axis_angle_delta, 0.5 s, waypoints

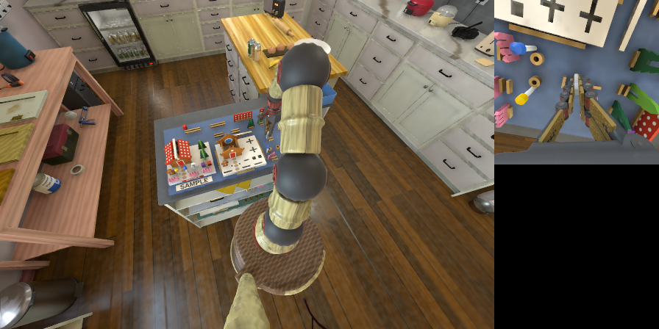R 470 -371 64, 0 0 -100, 100 -7 0, 8. Base. Camera 29 146 836, 39 -31 -87, -62 -79 0

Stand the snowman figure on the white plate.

position: 0.0 0.2 1.9; gripper: 0.0
base: 0.0 0.0 0.0
